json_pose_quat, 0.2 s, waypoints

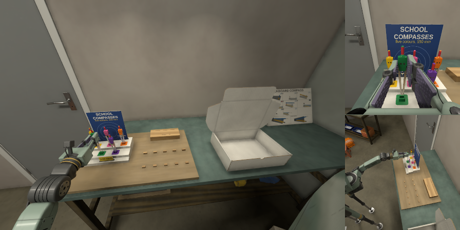R 807 65 182, 90 -43 -6, -43 -90 0, 19. Base. Camera 233 -47 568, 73 -45 -51, -52 -85 0
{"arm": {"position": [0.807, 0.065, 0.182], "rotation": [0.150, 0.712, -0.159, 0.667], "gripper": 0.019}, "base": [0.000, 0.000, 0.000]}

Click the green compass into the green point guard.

{"arm": {"position": [0.807, 0.066, 0.181], "gripper": 0.000}}
